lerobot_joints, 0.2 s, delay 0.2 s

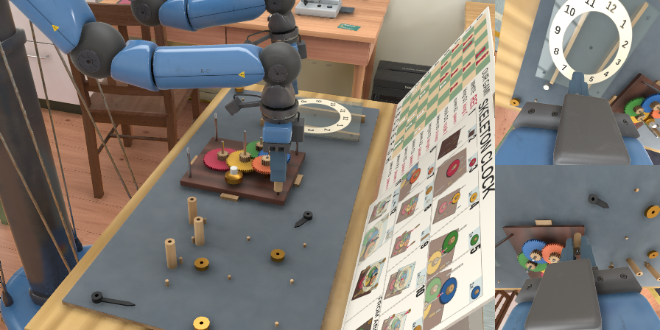R joints -11 31 63 -1 -93 1, 607 -121 81, 2 0 -100, 17 -99 0, 15. L joints 2 13 92 1 -95 18, 546 216 90, 18 0 -98, 33 -94 6, 0. Torso joints 801. Base. Camera 822 -965 685, -26 79 -56, 95 31 0
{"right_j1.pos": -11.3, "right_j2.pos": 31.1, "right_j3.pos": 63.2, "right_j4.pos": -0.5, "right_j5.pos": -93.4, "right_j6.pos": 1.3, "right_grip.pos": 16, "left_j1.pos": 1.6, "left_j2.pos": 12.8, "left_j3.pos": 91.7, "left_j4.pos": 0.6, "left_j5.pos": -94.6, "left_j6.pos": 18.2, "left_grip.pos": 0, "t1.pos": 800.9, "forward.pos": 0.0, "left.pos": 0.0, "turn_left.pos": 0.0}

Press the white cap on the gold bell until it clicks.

{"right_j1.pos": -11.3, "right_j2.pos": 31.2, "right_j3.pos": 60.6, "right_j4.pos": -0.6, "right_j5.pos": -90.6, "right_j6.pos": 1.4, "right_grip.pos": 0, "left_j1.pos": 1.6, "left_j2.pos": 12.9, "left_j3.pos": 91.6, "left_j4.pos": 0.6, "left_j5.pos": -94.6, "left_j6.pos": 18.2, "left_grip.pos": 0, "t1.pos": 800.9, "forward.pos": -0.1, "left.pos": 0.1, "turn_left.pos": 0.0}
